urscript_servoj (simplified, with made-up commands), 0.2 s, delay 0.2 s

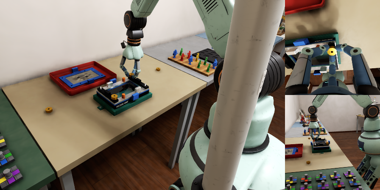R joints 10 31 102 3 38 116, 475 -85 77, 0 1 -100, -62 -78 -1, 19, tips 0 -18 146, 15 8 145, -15 8 145. Torso joints 268. Base. Camera -133 478 509, 57 -61 -55, -69 -72 8
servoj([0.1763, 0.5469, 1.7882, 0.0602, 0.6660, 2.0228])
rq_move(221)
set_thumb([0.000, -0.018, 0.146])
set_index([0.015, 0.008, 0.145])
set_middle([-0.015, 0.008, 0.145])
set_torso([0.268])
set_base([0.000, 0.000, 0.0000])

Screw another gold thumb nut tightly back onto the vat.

servoj([0.1746, 0.5452, 1.7951, 0.0554, 0.6578, 2.8715])
rq_move(247)
set_thumb([0.000, -0.006, 0.140])
set_index([0.002, -0.001, 0.138])
set_middle([-0.003, -0.002, 0.138])
